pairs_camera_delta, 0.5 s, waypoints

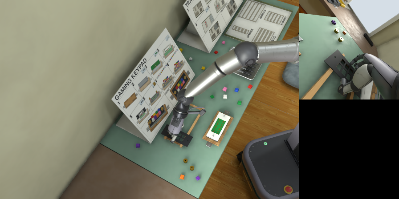R 122 160 1420, 10 52 85, -52 75 -40, 31, tips 13 10 92, 13 70 93, 5 38 54, -8 36 48. Base. Camera 1312, -10 -52 -85

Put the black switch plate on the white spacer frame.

position x=-1 y=-10 z=-14 rotation rx=+0.4 ry=+1.8 rz=+2.4 grip=-15 thumb thumb_x=+0 thumb_y=+3 thumb_z=+0 index index_x=+0 index_y=-3 index_z=+0 middle middle_x=+0 middle_y=+0 middle_z=+0 ring ring_x=+0 ring_y=+0 ring_z=+1 | base forward=+0 left=+0 turn_left=+0.0
